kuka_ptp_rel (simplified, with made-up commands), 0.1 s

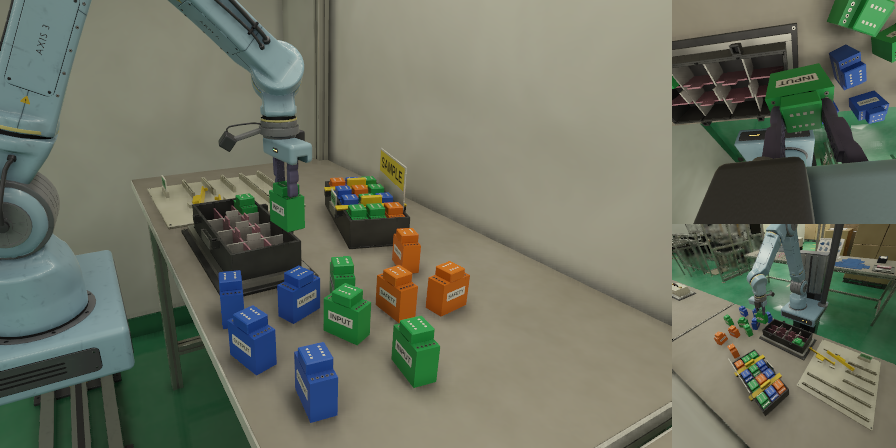R joints 4 16 2 117 -15 54 -22, 475 -22 186, 1 0 -100, 11 -99 0, 35. Torso joints 531. Base. Camera 170 -791 441, 44 81 -38, 88 -47 1

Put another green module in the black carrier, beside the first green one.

PTP_REL {A1 -2.80, A2 0.27, A3 0.55, A4 -0.33, A5 -0.36, A6 0.11, A7 4.25}
GRIP(27.3)
